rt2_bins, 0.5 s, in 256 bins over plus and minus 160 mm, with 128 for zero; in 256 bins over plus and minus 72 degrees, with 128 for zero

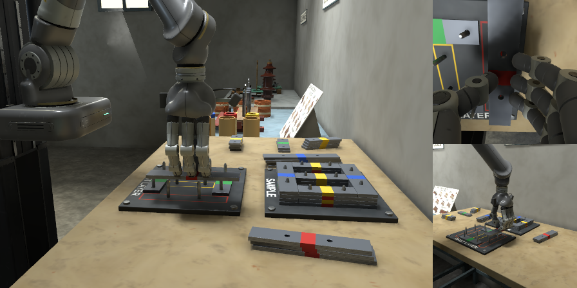R 483 -209 99, 1 0 -100, -1 -100 0, 15, tips 0 -21 176, 30 18 178, 0 18 178, -30 17 178. Base. Camera 633 -977 334, -13 96 -24, 99 13 -1

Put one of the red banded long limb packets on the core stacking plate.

0 109 143 122 128 128 130 254 128 128 128 128 128 128 128 128 128 128 128 128 128 128 128
